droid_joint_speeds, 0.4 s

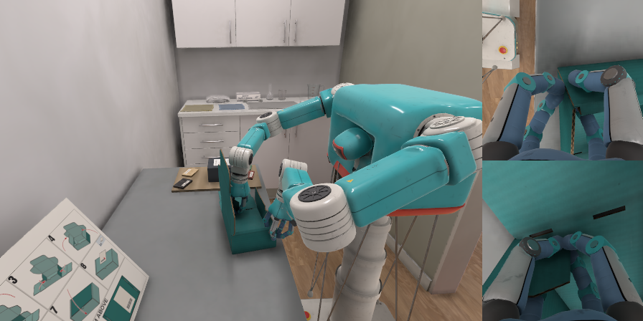R joints 67 23 -72 80 65 -82 -55, 481 -58 825, 9 1 -100, -56 83 -4, 0, tips 0 -6 123, 8 0 122, 0 7 123, -7 0 123. L joints 69 35 -84 118 -122 88 154, 360 109 842, 20 9 -98, 55 82 18, 11, tips 0 17 119, 5 0 115, 0 -7 116, -17 0 119. Torso joints 463. Base. Camera 476 745 1374, -2 -92 -40, -100 2 -1

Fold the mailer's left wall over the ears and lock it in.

[0.01, 0.15, -0.06, 0.12, 0.07, 0.07, -0.70, 1.00, 0.000, 0.000, 0.000, 0.001, 0.000, 0.003, 0.001, 0.003, 0.005, -0.003, 0.000, 0.002, 0.00, 0.00, 0.00, 0.00, 0.00, 0.00, 0.00, 1.00, 0.000, -0.005, -0.001, -0.004, 0.000, -0.003, 0.000, 0.005, -0.005, 0.005, 0.000, -0.005, 0.000, 0.000, 0.000, 0.000]
